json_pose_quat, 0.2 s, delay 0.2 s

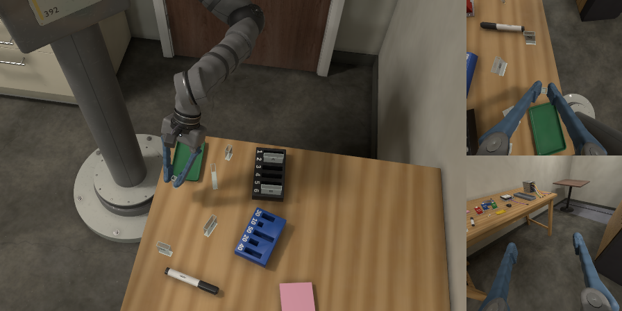R 316 -603 199, 92 -9 -37, -4 -99 13, 124. L 542 2 79, 23 -45 -86, -89 -45 0, 12. Camera 1103 -193 1103, -44 29 -85, 57 82 -1
{"right": {"position": [0.316, -0.603, 0.199], "rotation": [0.065, 0.829, 0.020, 0.556], "gripper": 0.124}, "left": {"position": [0.542, 0.002, 0.079], "rotation": [0.136, 0.821, -0.507, 0.223], "gripper": 0.012}}

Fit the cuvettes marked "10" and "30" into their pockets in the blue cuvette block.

{"left": {"position": [0.624, 0.050, 0.095], "rotation": [0.131, 0.824, -0.504, 0.223], "gripper": 0.008}}
